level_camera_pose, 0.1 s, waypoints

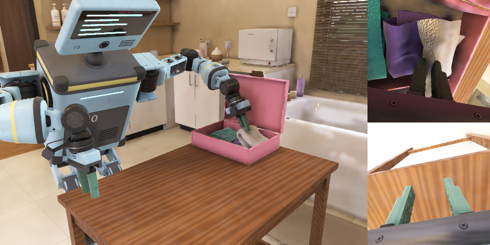R -271 440 755, 9 99 -10, -68 13 72, 47. L 272 475 1332, 33 88 -34, 61 -48 -63, 10. Base. Camera 1287, -1 31 95, 100 3 0
R432610439509599490432513572047 L568619583533588466561452437010 B500500500

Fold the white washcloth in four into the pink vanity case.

L566621585532589467562454436007
